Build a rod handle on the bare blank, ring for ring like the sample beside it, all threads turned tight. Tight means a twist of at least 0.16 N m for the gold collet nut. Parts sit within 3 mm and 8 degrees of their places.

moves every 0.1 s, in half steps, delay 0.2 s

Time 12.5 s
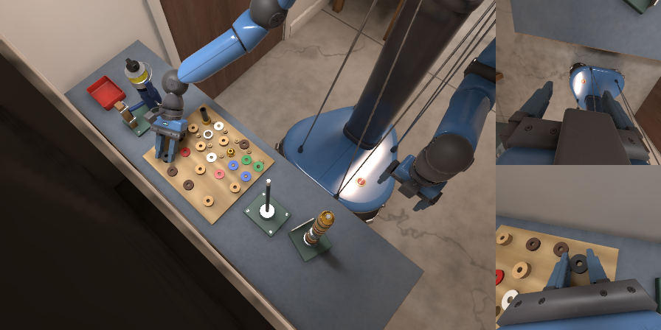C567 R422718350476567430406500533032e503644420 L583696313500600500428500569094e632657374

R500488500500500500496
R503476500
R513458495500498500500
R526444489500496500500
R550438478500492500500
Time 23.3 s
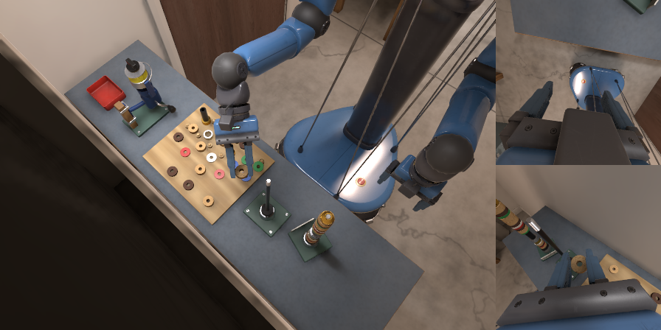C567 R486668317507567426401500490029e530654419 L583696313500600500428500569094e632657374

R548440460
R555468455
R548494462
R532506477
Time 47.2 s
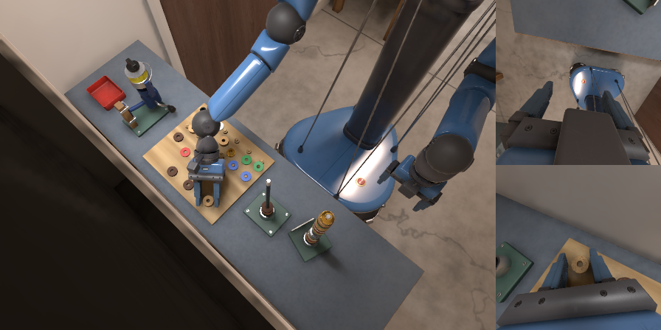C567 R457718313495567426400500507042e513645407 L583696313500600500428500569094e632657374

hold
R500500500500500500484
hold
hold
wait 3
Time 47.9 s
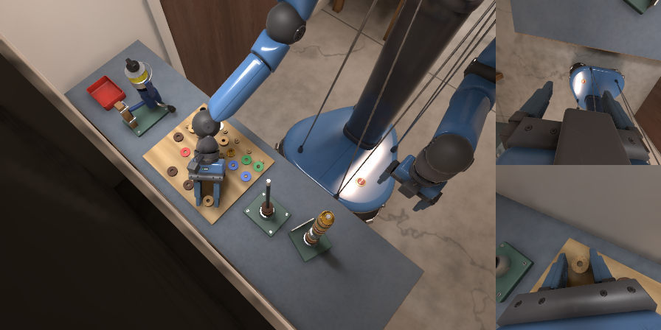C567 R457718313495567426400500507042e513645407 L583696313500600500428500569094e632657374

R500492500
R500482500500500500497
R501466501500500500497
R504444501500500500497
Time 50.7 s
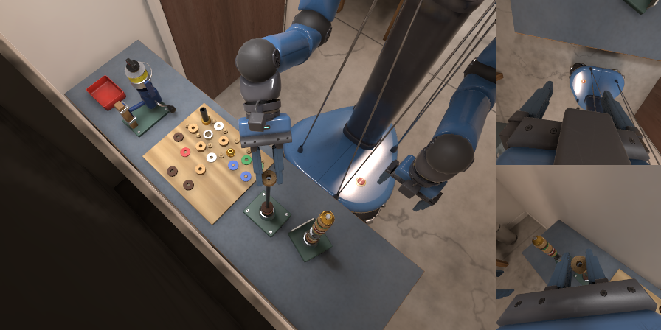C567 R500650305508567426401500489029e529651409 L583696313500600500428500569094e632657374

R500510500
R500520500
R500532500
R500556500500500500497
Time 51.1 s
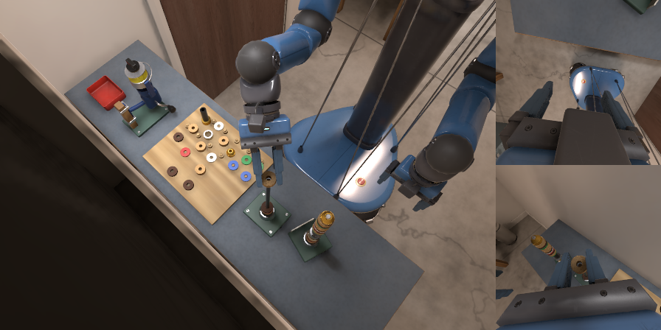C567 R500651305508567426401500489029e529651409 L583696313500600500428500569094e632657374

R500578500
R501592501
R500596500
R500598500
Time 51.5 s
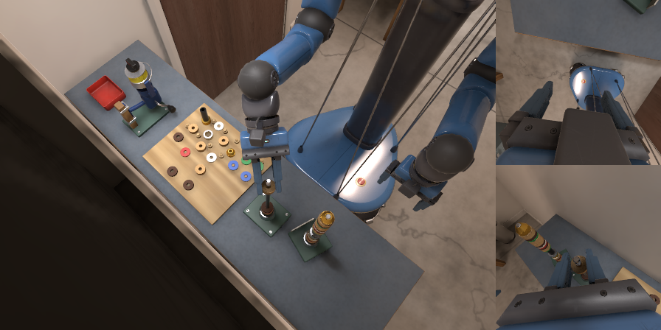C567 R500666305508567426401501489029e532653413 L583696313500600500428500569094e632657374

R500598500
R500598503
R500592503
R499572501
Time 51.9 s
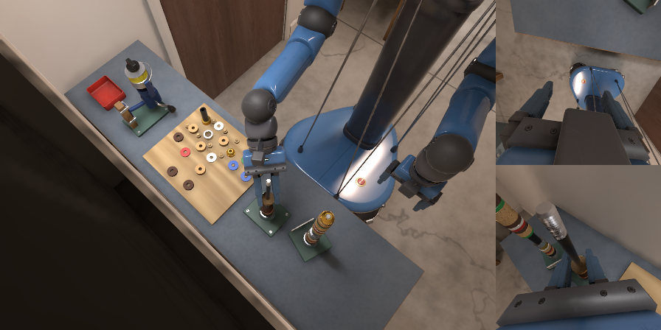C567 R500688305509567426401501489029e534654417 L583696313500600500428500569094e632657374

R500548500
R500524500
hold
hold
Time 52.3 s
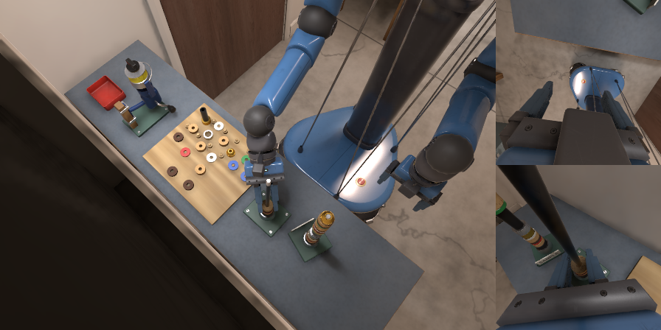C567 R500702305508567426401501489029e534654418 L583696313500600500428500569094e632657374

R501500501500502500497
hold
hold
hold
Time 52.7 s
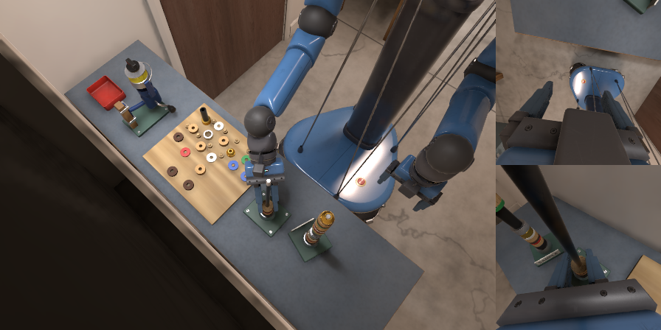C567 R500702305508567426400500490029e534654418 L583696313500600500428500569094e632657374

hold
R500500500
hold
hold
R500500500500498500513
hold
R500500500500500500500
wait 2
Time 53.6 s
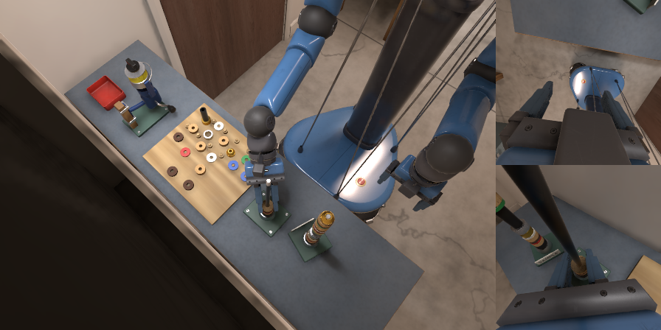C567 R500702305508567426401500489035e534654418 L583696313500600500428500569094e632657374

hold
R496498516
R491496546500502500500
R475500569500508500500
R447506579500518500500
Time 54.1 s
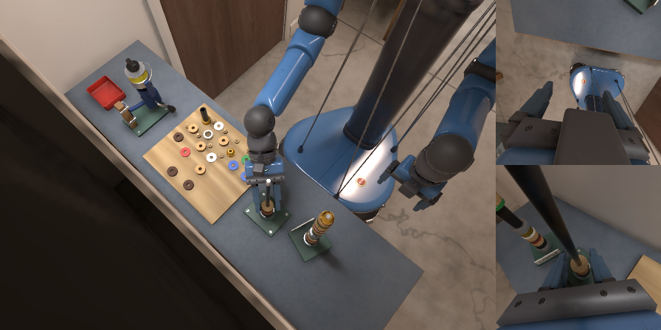C567 R500702306508567426401500490042e535655419 L583696313500600500428500569094e632657374

R426512581500526500500
R414518576500530500500
R410520572500532500500
R408520571501532501500
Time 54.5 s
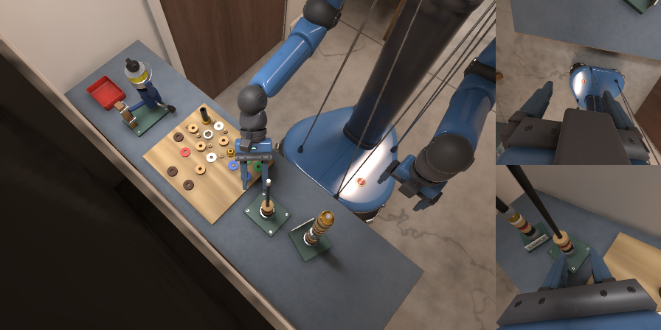C567 R489703323499567425400500502042e539657429 L583696314500600500428500569094e632657374

R410520572501532501500
R410520575501534501500
R422522564500528500500
R445528545500520500500
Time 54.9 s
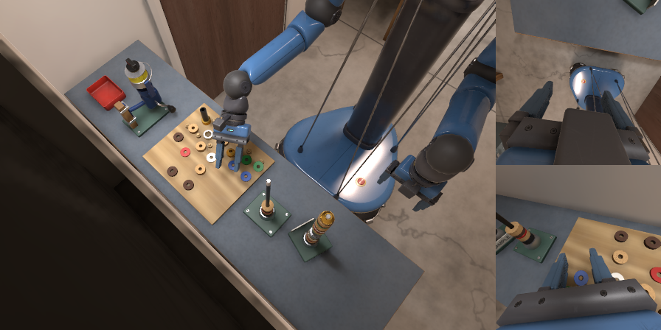C567 R470707339481567428403500525042e540657434 L583696313500600500428500569094e632657374

R468524523501512501500
R488512508
hold
hold
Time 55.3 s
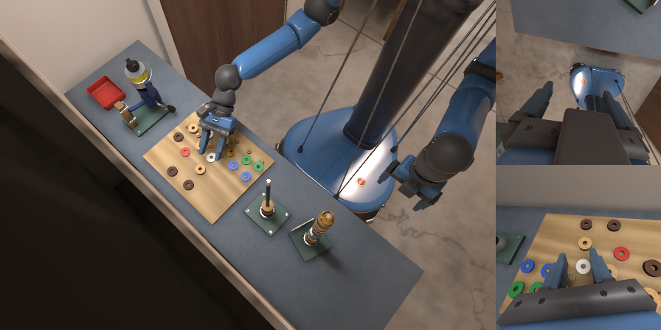C567 R457713349470567432408500540042e539657434 L583696314500600500428500569094e632657374

hold
hold
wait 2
R500512500
R499524501
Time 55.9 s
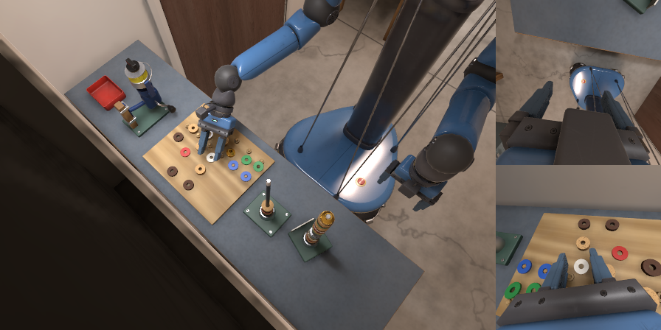C567 R457713349470567432409500541042e539657434 L583696313500600500428500569094e632657374

R499526501
R500520500
R500510500
hold
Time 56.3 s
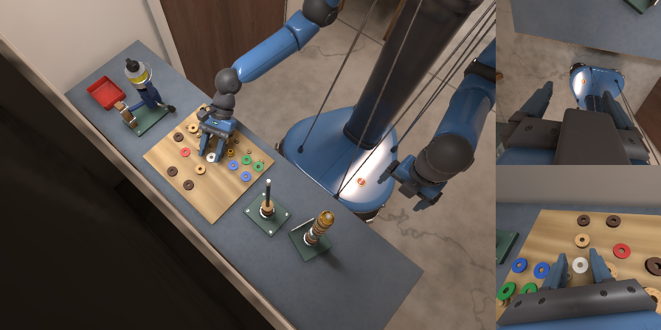C567 R457717349470567432409500541042e538657433 L583696313500600500428500569094e632657374

hold
hold
R500500500
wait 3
R500498500500500500485
hold
R500500500
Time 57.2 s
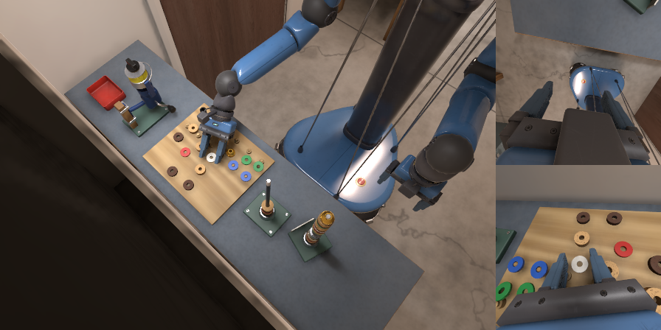C567 R457719349470567432409500541042e538657433 L583696313500600500428500569094e632657374

hold
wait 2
R500494500
R500484500
R504466496
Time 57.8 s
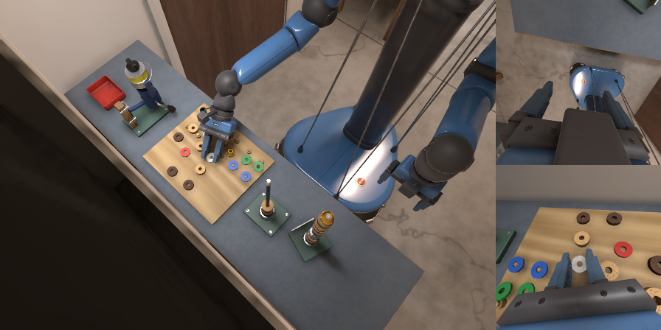C567 R457719349470567432409500541029e538657433 L583696313500600500428500569094e632657374

R509450490500496500500
R522438479500492500500
R537426463500486500500
R546420453500482500500
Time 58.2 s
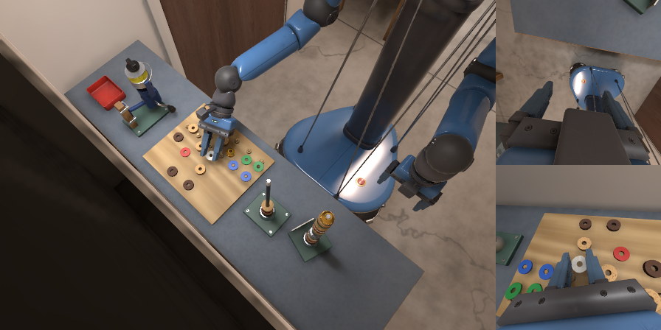C567 R458712348471567432408500540029e539657434 L583696313500600500428500569094e632657374

R547420451500480500500
R547420451499480499500
R547418451499480499500
R547418451500480500500
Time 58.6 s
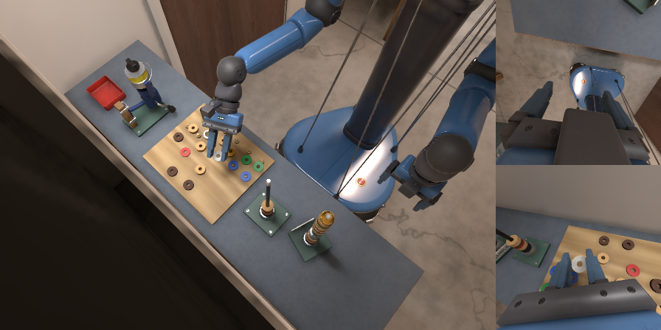C567 R467695339479567429404500528029e540657433 L583696313500600500428500569094e632657374

R547418451500480500500
R547420451499480499500
R547420451499480499500
R547420451500480500500
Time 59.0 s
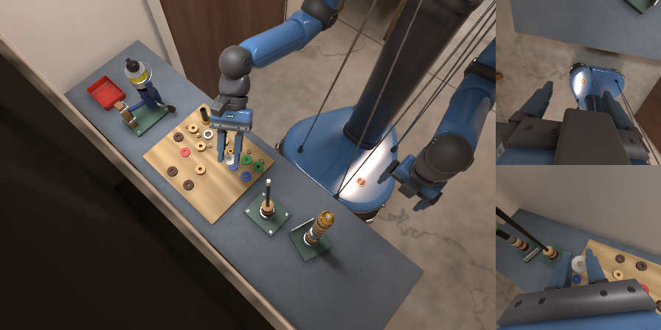C567 R477677328490567427401500514029e536657428 L583696313500600500428500569094e632657374

R549418453500480500500
R550424451499482499500
R553436445499484499500
R551458447500488500500
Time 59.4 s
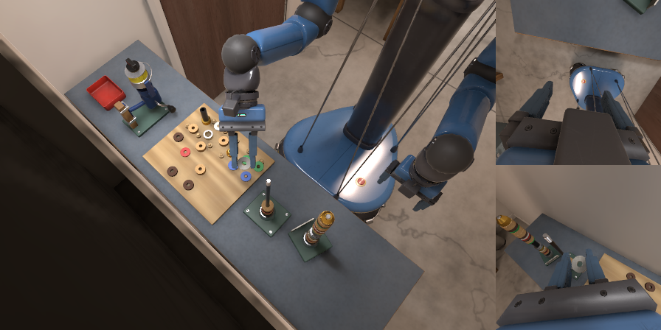C567 R488659318501567426400500499029e531654419 L583696313500600500428500569094e632657374

R543488456500494500500
R528504472
hold
hold
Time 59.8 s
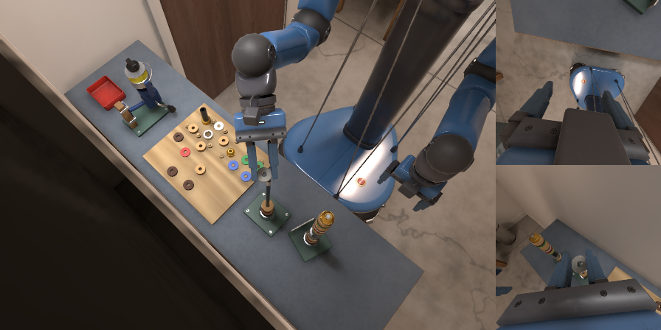C567 R499650306507567426401500490029e529651410 L583696313500600500428500569094e632657374

R499500501
hold
hold
hold
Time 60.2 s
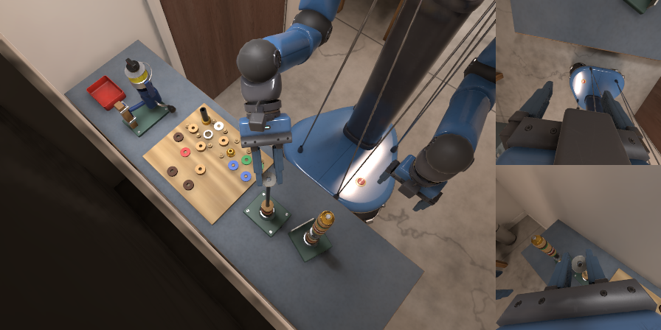C567 R500650305508567426401500490029e530651409 L583696314500600500428500569094e632657374

hold
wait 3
R499500501
hold
hold
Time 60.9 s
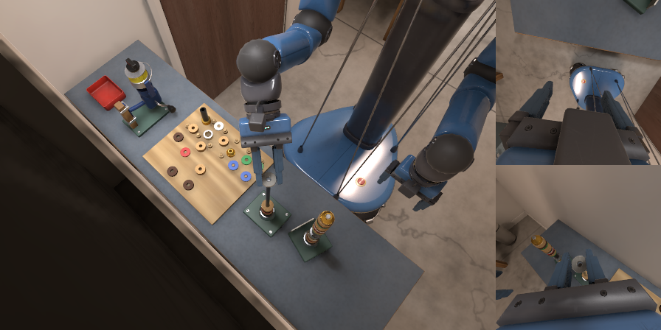C567 R500650305508567426401500490029e530651409 L583696313500600500428500569094e632657374

hold
R500502500
R500506500
R500516500
R500530500
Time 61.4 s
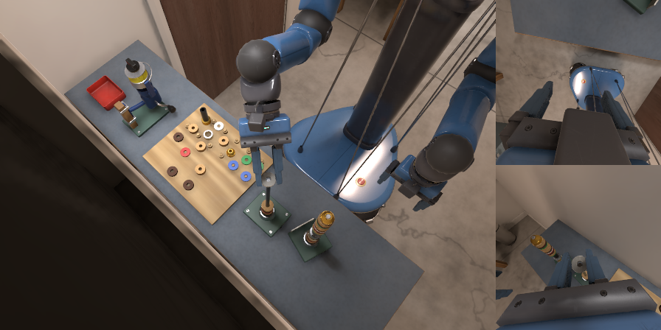C567 R500651305508567426401500490029e530651409 L583696313500600500428500569094e632657374

R500554500
R500572500
R500586500
R500592500
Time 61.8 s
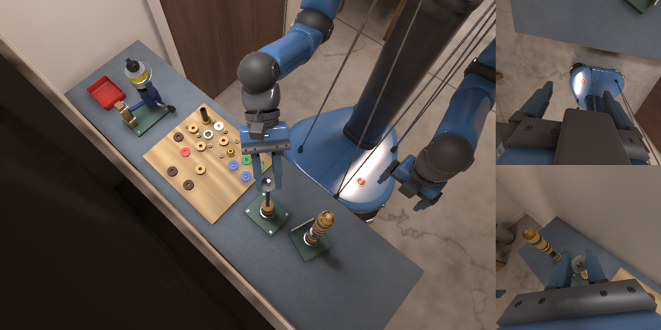C567 R500660305508567426401500490029e531652412 L583696313500600500428500569094e632657374

R499594501
R499594501
R499592501
R499586501
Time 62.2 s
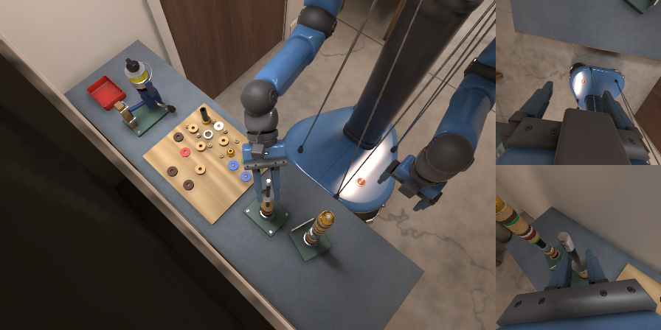C567 R500681305508567426401500490029e534654417 L583696313500600500428500569094e632657374

R499568501
R499546501
R499522501
hold
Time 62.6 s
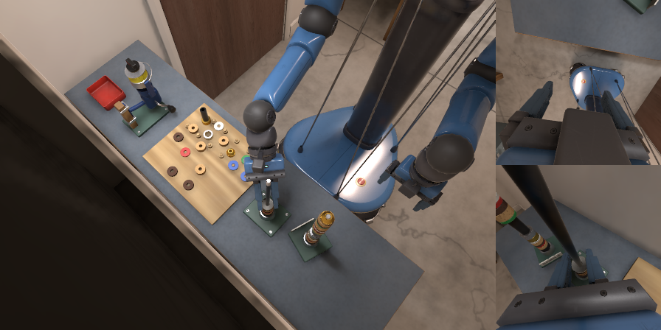C567 R500698305508567426401500490029e535655418 L583696313500600500428500569094e632657374

hold
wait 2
R501502501503500500509
hold
hold
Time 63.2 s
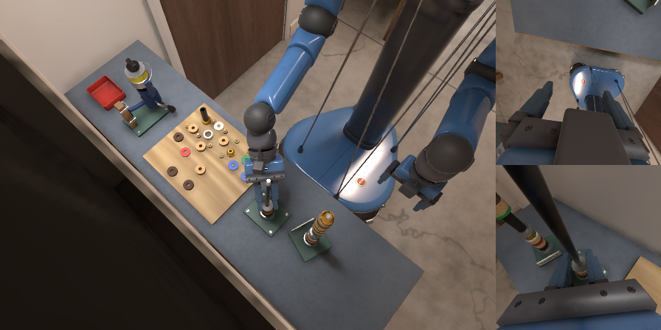C567 R500699305508566426401500490029e535655418 L583696313500600500428500569094e632657374

hold
hold
hold
R496494516
R493488543
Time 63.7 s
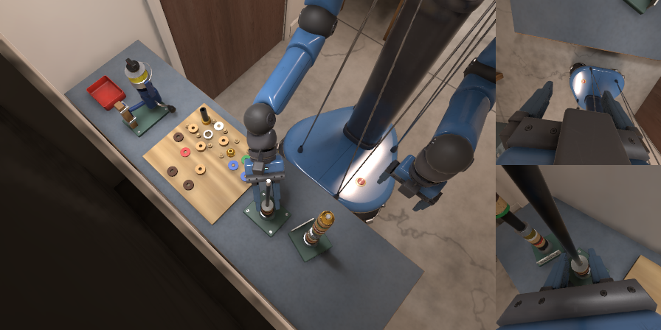C567 R500700305508567426401500490038e535655418 L583696313500600500428500569094e632657374

R482488567
R464488584
R453492590
R443494589
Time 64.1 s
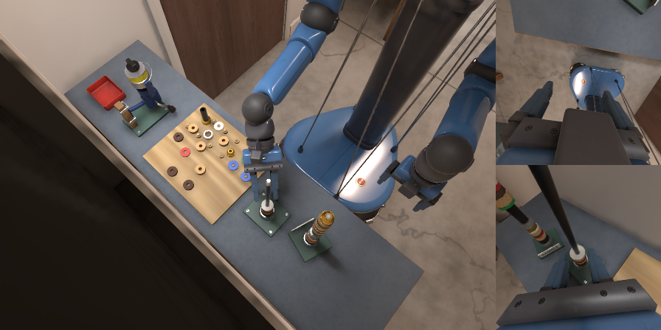C567 R498698314508567426400500490038e537656424 L583696313500600500428500569094e632657374

R439496588
R437498586
R437498586
R437498586
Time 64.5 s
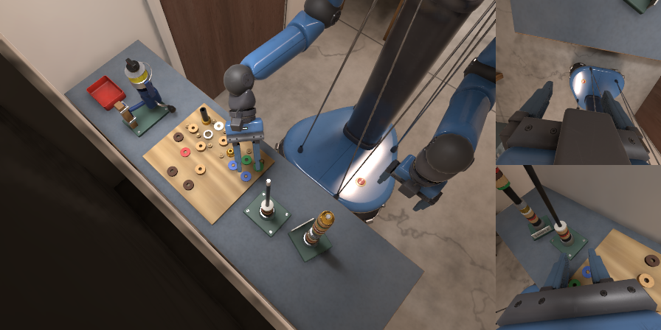C567 R486696334508567426401500490038e539657432 L583696314500600500428500569094e632657374

R439498588
R437496586
R437496586
R437498586500500500500
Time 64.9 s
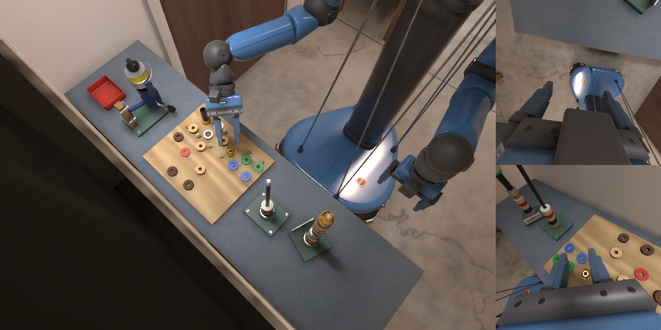C567 R473696353508567426401500490038e538657435 L583696313500600500428500569094e632657374

R437502586
R437508586
R451520569
R472536539
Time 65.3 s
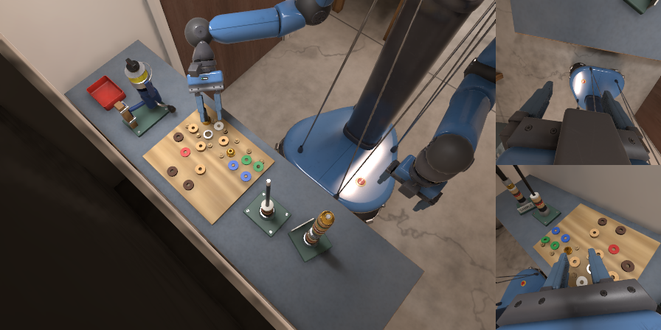C567 R459695372508567426401500490038e532657435 L583696313500600500428500569094e632657374

R488536516
R496518504
R500504500
hold
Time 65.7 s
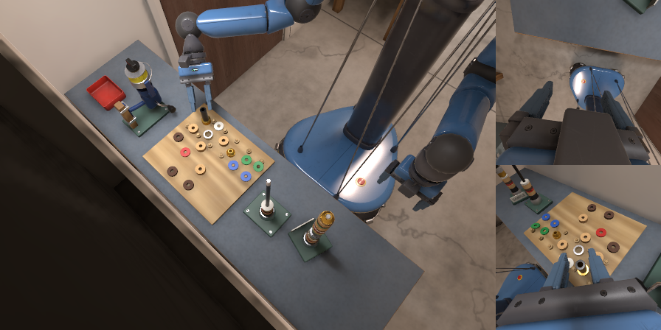C567 R452702382508567426401501490038e526656436 L583696314500600500428500569094e632657374

hold
hold
hold
hold
R500516497
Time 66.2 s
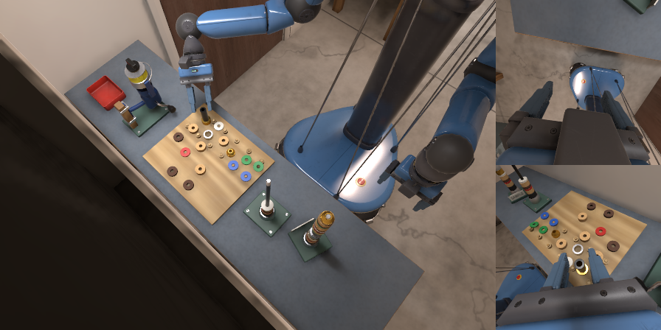C567 R452702382508567426401500490038e527656436 L583696314500600500428500569094e632657374

R500532497
R501534499
R500528500
R500518500
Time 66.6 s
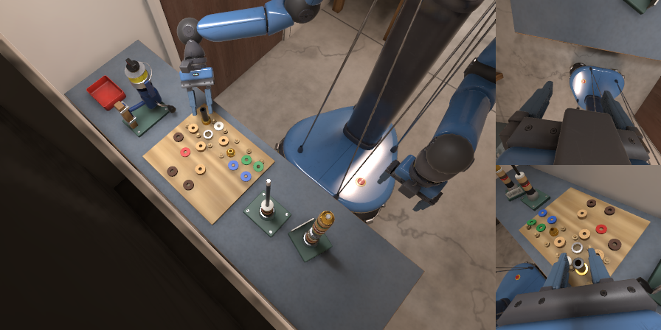C567 R452707382508567426401500490038e526655436 L583696313500600500428500569094e632657374

hold
hold
R501498501
hold
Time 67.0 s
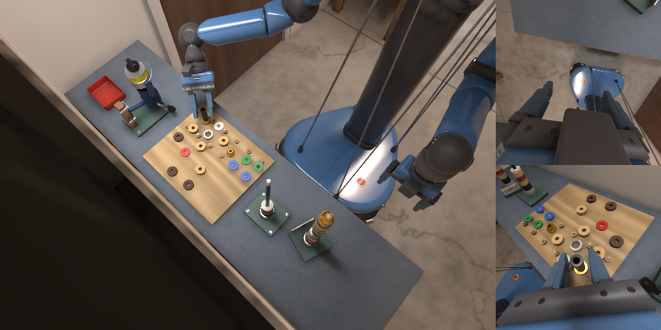C567 R452710382508567426401500490038e525655436 L583696313500600500428500569094e632657374

hold
hold
R500500500500500500476
hold
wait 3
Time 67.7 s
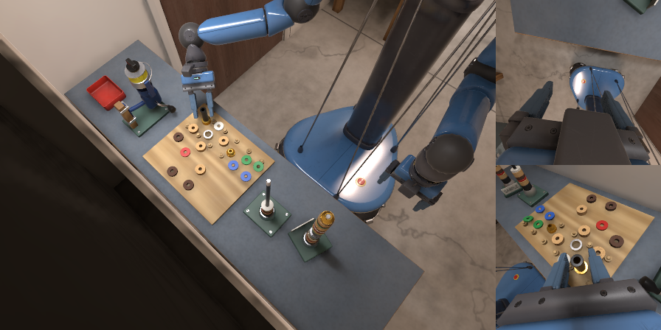C567 R452710382508567426401500490038e525655436 L583696313500600500428500569094e632657374

hold
hold
hold
R500492500500500500494
R500482500
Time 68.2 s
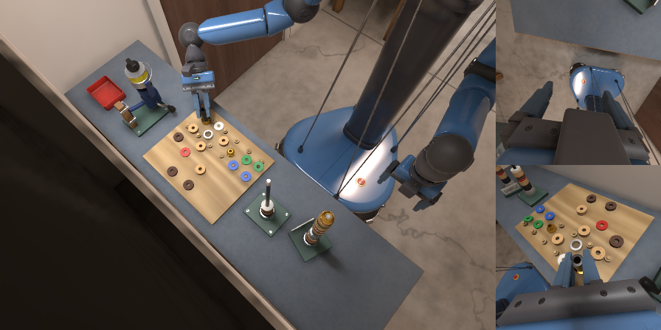C567 R452710382508567426401500490019e525655436 L583696313500600500428500569094e632657374

R504468496
R509454487
R521444468
R533438446
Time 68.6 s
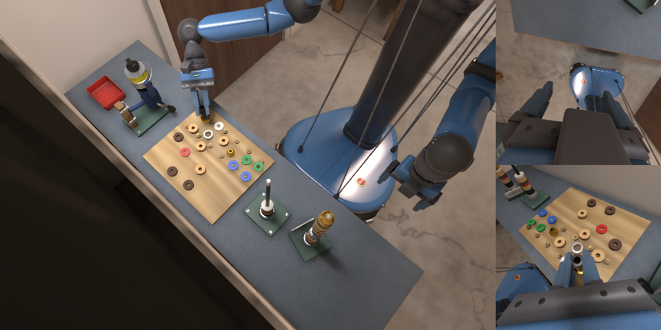C567 R453705381508567426400500490019e526655436 L583696313500600500428500569094e632657374

R541436434
R542436430
R544436429
R544436432
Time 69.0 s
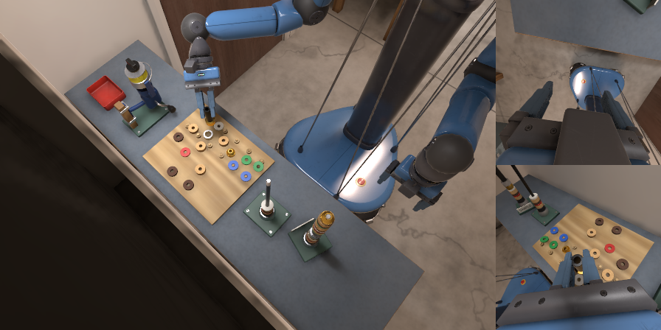C567 R460691369507568427400500490019e532656435 L583696313500600500428500569094e632657374

R542436433
R544436432
R542436430
R542436430
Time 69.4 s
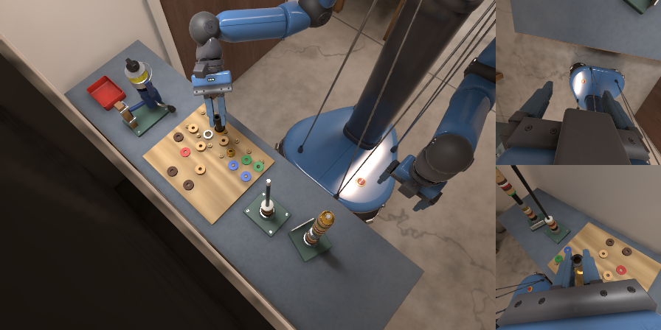C567 R470677354507567426400500490019e534657433 L583696313500600500428500569094e632657374

R542438433
R542438433
R544436432
R544436432
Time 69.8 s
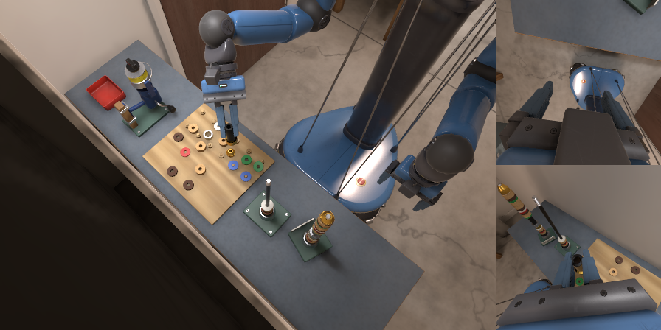C567 R479663339507567426400500490019e532656428 L583696313500600500428500569094e632657374

R542436430
R542436430
R545442430
R546450429
